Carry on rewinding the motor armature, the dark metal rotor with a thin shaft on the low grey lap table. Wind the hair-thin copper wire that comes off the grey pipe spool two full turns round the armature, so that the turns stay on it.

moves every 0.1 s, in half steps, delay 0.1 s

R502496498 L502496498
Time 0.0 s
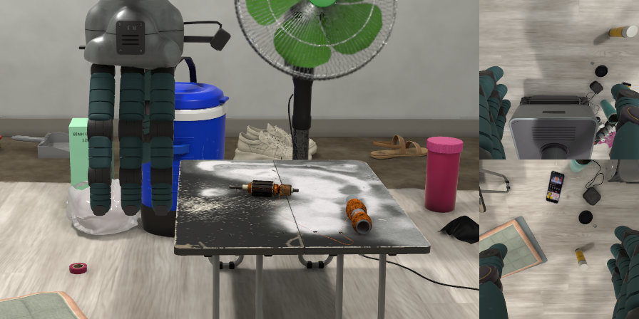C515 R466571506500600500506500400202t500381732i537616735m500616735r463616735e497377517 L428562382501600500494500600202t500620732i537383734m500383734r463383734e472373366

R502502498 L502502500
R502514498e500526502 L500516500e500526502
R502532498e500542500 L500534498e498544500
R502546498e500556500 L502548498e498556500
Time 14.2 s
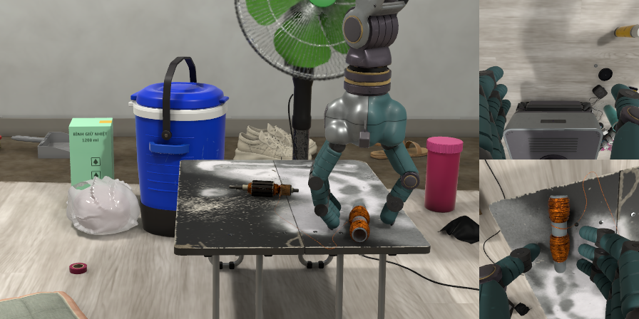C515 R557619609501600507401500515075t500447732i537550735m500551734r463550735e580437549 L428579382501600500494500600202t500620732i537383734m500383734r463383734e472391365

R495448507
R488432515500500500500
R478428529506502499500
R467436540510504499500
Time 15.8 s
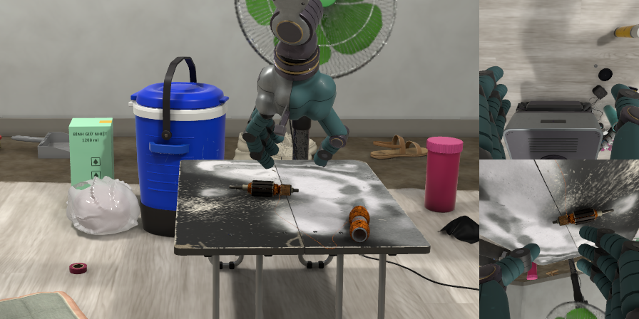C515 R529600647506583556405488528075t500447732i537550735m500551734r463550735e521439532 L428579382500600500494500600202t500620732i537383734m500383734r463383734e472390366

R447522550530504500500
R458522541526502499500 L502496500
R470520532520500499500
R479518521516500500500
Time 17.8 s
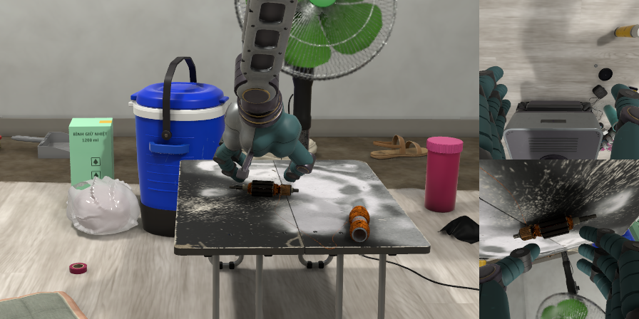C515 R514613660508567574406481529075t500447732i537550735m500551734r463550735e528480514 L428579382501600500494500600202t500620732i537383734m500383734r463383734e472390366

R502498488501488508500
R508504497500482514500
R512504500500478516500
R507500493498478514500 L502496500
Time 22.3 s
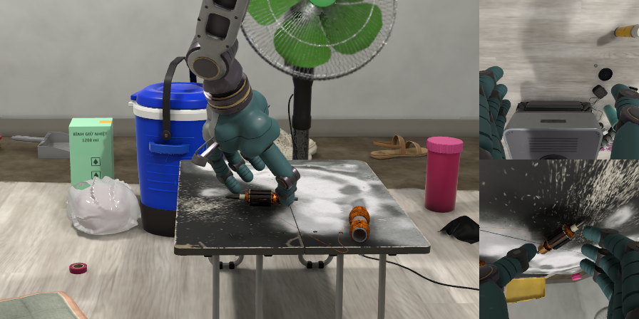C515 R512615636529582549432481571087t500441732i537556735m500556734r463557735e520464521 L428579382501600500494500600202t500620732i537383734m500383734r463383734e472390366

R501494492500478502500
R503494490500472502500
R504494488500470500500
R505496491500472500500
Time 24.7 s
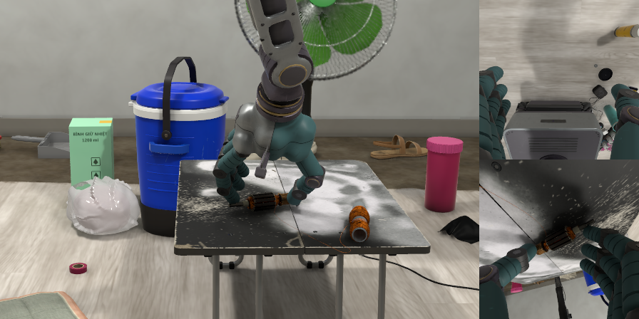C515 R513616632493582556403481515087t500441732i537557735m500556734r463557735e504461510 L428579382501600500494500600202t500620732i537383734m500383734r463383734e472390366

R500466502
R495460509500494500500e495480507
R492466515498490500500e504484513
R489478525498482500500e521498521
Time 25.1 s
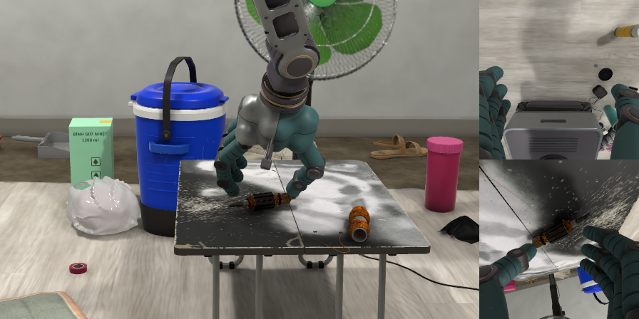C515 R512610632490582557402481510087t500441732i537557735m500556734r463557735e502458509 L428579382501600500494500600202t500620732i537383734m500383734r463383734e472390366

R486486528500474500500e533510524
R488492527502470502500
R491496523502470502500
R493502521502470502500
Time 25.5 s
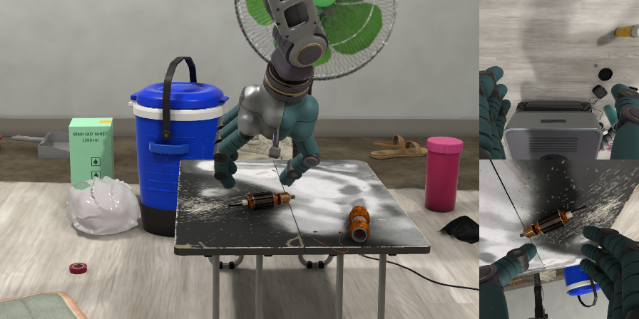C515 R509608638481582553402481494087t500441732i537557735m500556734r463557735e507459514 L428579382501600500494500600202t500620732i537383734m500383734r463383734e472390366

R491506519504472502500
R496510512504482502500
R498512502502492502500
R500506498502498502500
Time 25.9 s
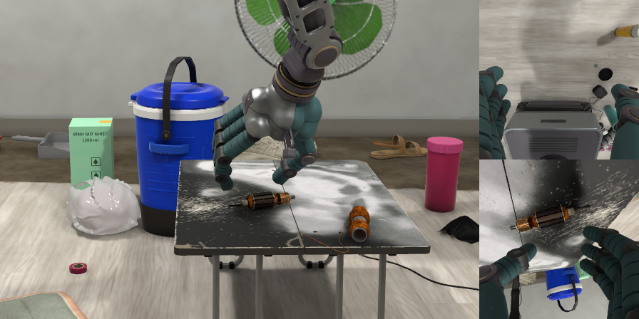C515 R507609641471582550405481476087t500441732i537557735m500556734r463557735e515464518 L428579382501600500494500600202t500620732i537383734m500383734r463383734e472390366

hold
hold
hold
R500500500t500503500i500497500m500497500r500497500
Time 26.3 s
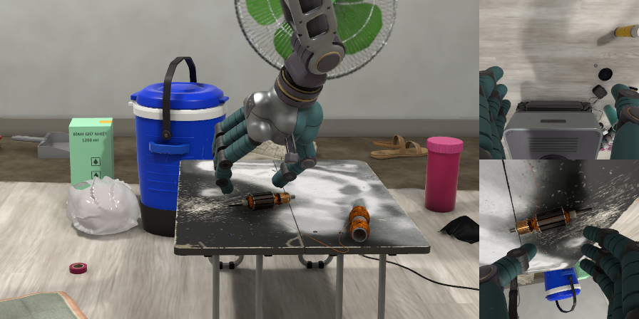C515 R507611642470581550405480474087t500441732i537557735m500556734r463557735e517465518 L428579382501600500494500600202t500620732i537383734m500383734r463383734e472391366

R500506502t500505500i500495500m500495500r500495500
R502512502i500495500r500495500
R504514499t500503500i500498500m500499500r500499500
R502512496t500509498i500495499m500496499r500495499
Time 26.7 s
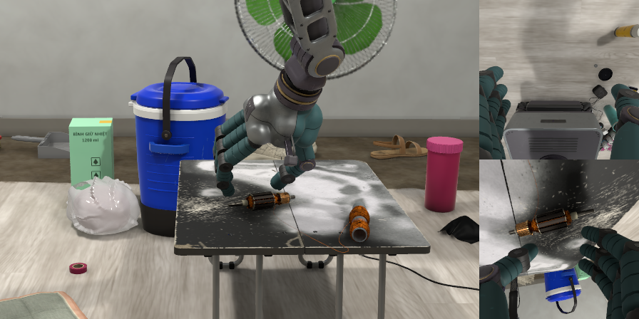C515 R507613642470581550405481475080t500444732i537553735m500553734r463553735e519467518 L428579382501600500494500600202t500620732i537383734m500383734r463383734e472391366

R505508495500502500500t500502500i500498500m500499500r500499500
R506500489496502499500t500507499i500495499m500496499r500496499
R509498481492502497500t500498501i500501500m500500501r500501500
R509494475487500492500
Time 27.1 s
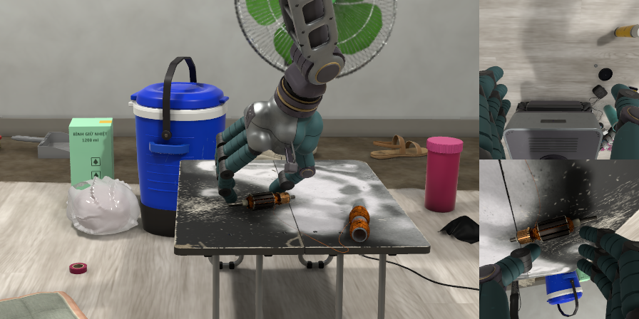C515 R507616641470582549405480475073t500449731i537550734m500551734r463550734e520468518 L428579382501600500494500600202t500620732i537383734m500383734r463383734e472391366

R510496469481500489500r500501501
R514494468479500487500t500498500
R515496466479500487500e498494502
R513494465479500489500
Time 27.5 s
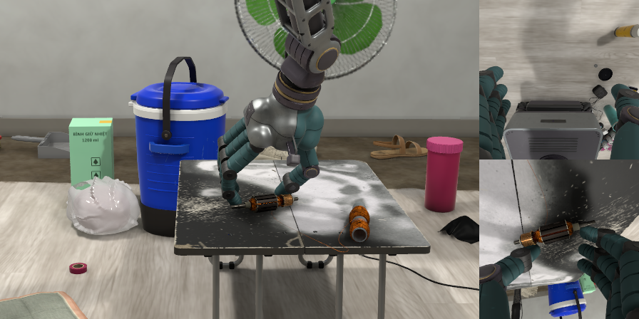C515 R510617635476588540404484478075t500448732i537551734m500551735r463551735e518464519 L428579382501600500494500600202t500620732i537383734m500383734r463383734e472391366

R513496465481500489500
R517496466483498490500
R517496466483498492500
R517496466485498492500
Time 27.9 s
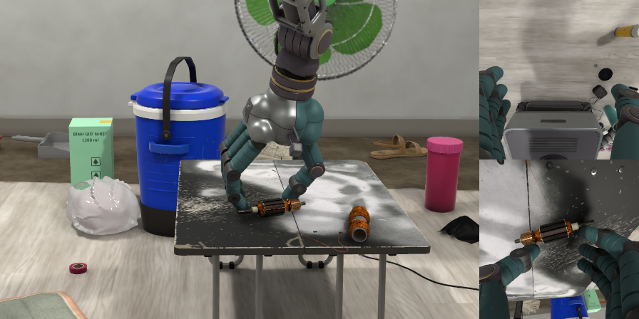C515 R513617628483594529403489479076t500447732i537551734m500551735r463551735e516463519 L428579382501600500494500600202t500620732i537383734m500383734r463383734e472391366

R517496466485498492500
R517498466485498492500
R516498468487498492500
R512498469489498494500
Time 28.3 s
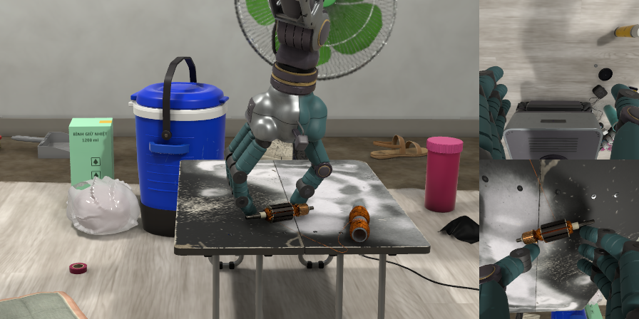C515 R516617621488597519403493479076t500447732i537551734m500551735r463551735e515462518 L428579382501600500494500600202t500620732i537383734m500383734r463383734e472390366

R512496473491498495500
R509494481
R506496487496500498500
R503496492
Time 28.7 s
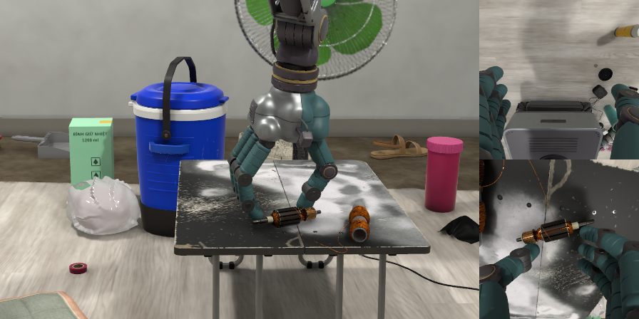C515 R519617616492599513403495478076t500447732i537551734m500551735r463551735e514462518 L428579382501600500494500600202t500620732i537383734m500383734r463383734e472390366

hold
hold
hold
R505496493496502498500
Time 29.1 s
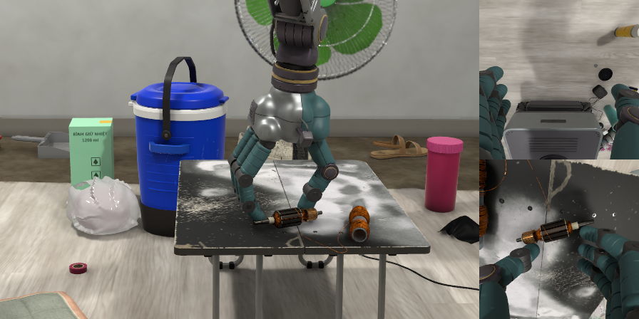C515 R519618615492599512403495478076t500447732i537551734m500551735r463551735e514462518 L428579382501600500494500600202t500620732i537383734m500383734r463383734e472390366

R510496485494506497500
R513496476492508497500
R516496468494508497500
R517496462496508498500
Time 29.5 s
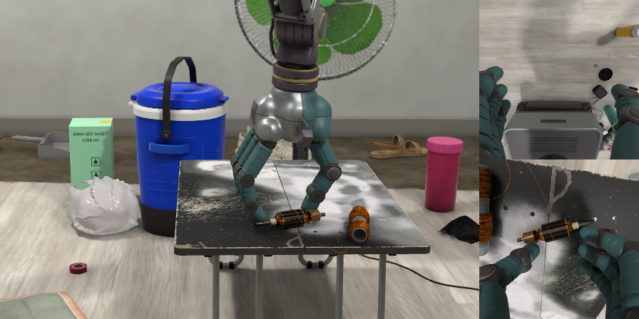C515 R521618612495599509402496482076t500447732i537551734m500551735r463551735e514462517 L428579382501600500494500600202t500620732i537383734m500383734r463383734e472390366

R519496460498506500500e476500483
R517496462498504500500
R517496462
R515496462
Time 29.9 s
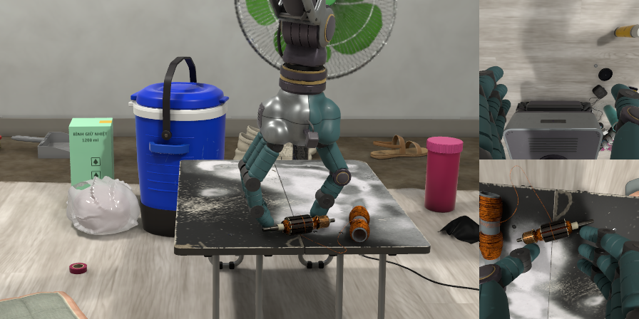C515 R525618604495600508401497486076t500447732i537551734m500551735r463551735e508460514 L428579382501600500494500600202t500620732i537383734m500383734r463383734e472391366

R515496462498496498500
R513496465498494498500
R508494473500494500500
R509496479498496500500
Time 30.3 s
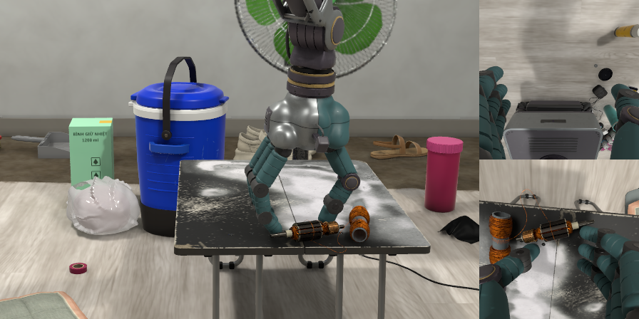C515 R528618597496600508401497484076t500447732i537551734m500551735r463551735e503458511 L428579382501600500494500600202t500620732i537383734m500383734r463383734e472391366

R506496485498496500500
hold
R501496496
hold
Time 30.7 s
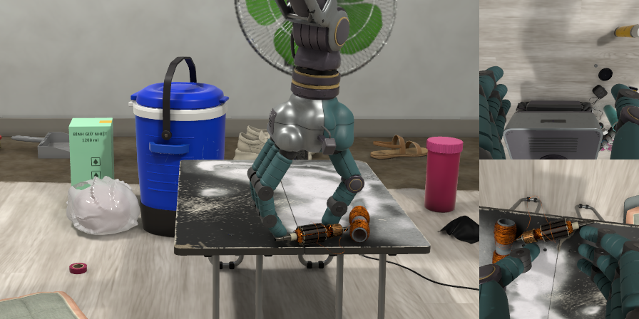C515 R529618594495600508402497481076t500447732i537551734m500551735r463551735e502457510 L428579382501600500494500600202t500620732i537383734m500383734r463383734e472391366

hold
hold
R499496504t500497500i500503500m500503500r500503500
R497494510t500493500i500507500m500507500r500507500
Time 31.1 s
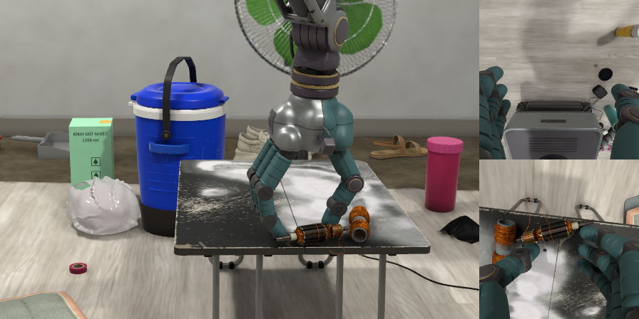C515 R529618593496600507402497481076t500447732i537551734m500551735r463551735e502457510 L428579382501600500494500600202t500620732i537383734m500383734r463383734e472391366

R494494513t500493500
R494492515
R494488517
R494478517
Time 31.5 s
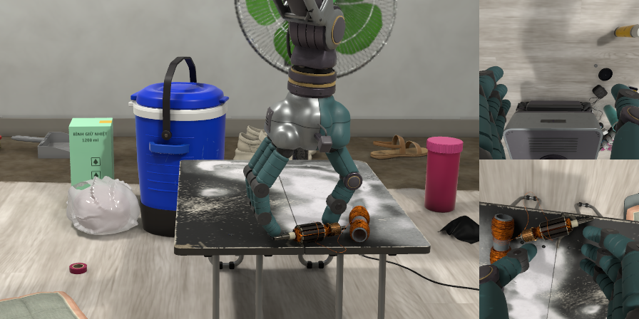C515 R528617596496600507402497481088t500441732i537557734m500557735r463557735e503458511 L428579382501600500494500600202t500620732i537383734m500383734r463383734e472391366

R494464511
R500450502
R504430488e467460488
R505414478
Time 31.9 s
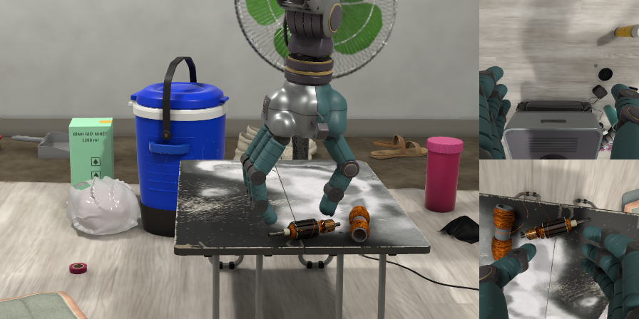C515 R527611599495600507402497481089t500440732i537557734m500557735r463557735e502453512 L428579382501600500494500600202t500620732i537383734m500383734r463383734e472391366

R508408467
R514410457
R517416448e457442472
R517424446
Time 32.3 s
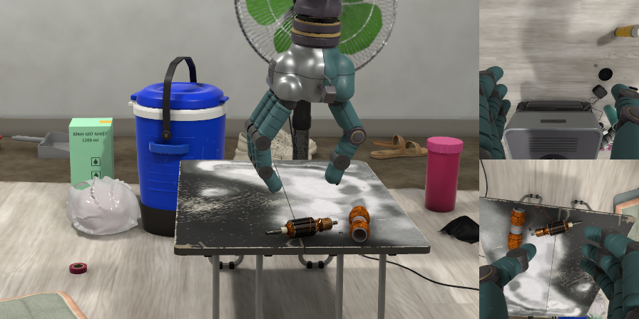C515 R528594592495599509402496481089t500440732i537557734m500557735r463557735e492439507 L428579382501600500494500600202t500620732i537383734m500383734r463383734e472391366

R514440451496500498500
R513456463
R507476479
hold
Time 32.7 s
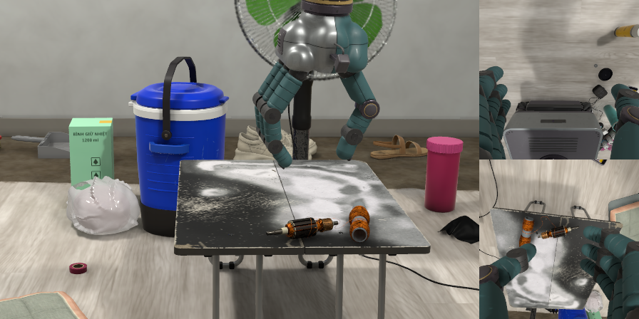C515 R531581583495599509402497481089t500440732i537557734m500557735r463557735e485428502 L428579382501600500494500600202t500620732i537383734m500383734r463383734e472391366

hold
hold
R502496498
hold
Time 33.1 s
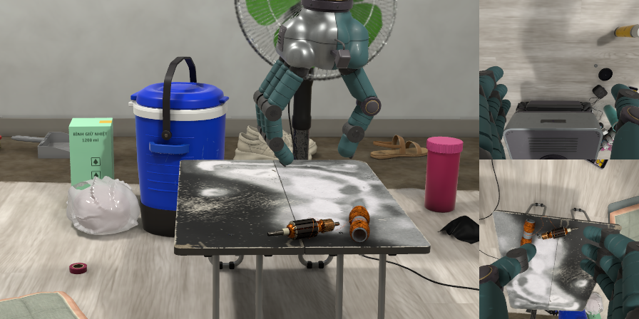C515 R532580582496600508402497481089t500440732i537557734m500557735r463557735e485428502 L428579382501600500494500600202t500620732i537383734m500383734r463383734e472390366

hold
hold
hold
R500504502500510500500t500503500i500497500m500497500r500497500
